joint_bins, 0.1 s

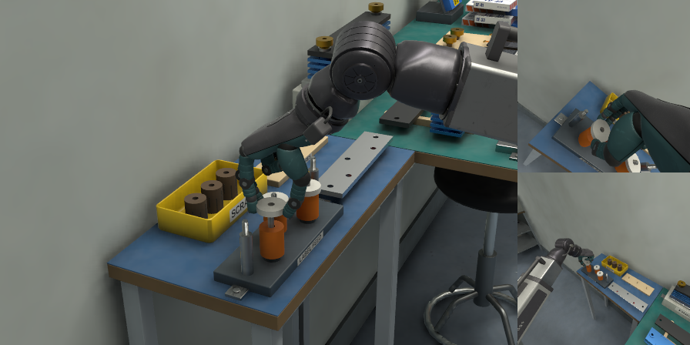R joints -37 104 72 -13 -69 21, 581 368 98, 0 0 -100, 96 29 0, 30, tips 15 25 122, 24 70 123, 6 70 123, -8 29 65, -17 31 57. Torso joints 465. Base. Camera -23 962 575, 65 -61 -45, -70 -71 -4

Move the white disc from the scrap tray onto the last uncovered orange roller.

128 128 128 128 128 128 41 128 127 128 128 129 128 128 129 128 128 128 128 128 128 128 128 128 128 128
